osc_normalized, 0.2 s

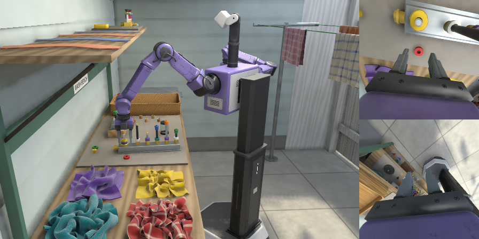R 382 -430 273, 0 0 -100, -95 -32 0, 33. L 298 619 108, 0 0 -100, -67 -74 0, 50. Base. Camera -924 1494 749, 64 -69 -33, -73 -68 0

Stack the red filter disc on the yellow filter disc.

[0.000, 0.000, 0.000, 0.000, 0.000, 0.000, 0.30, -0.081, 0.048, -0.180, -0.006, -0.011, 0.044, -0.05, 0.000, 0.000, 0.000]
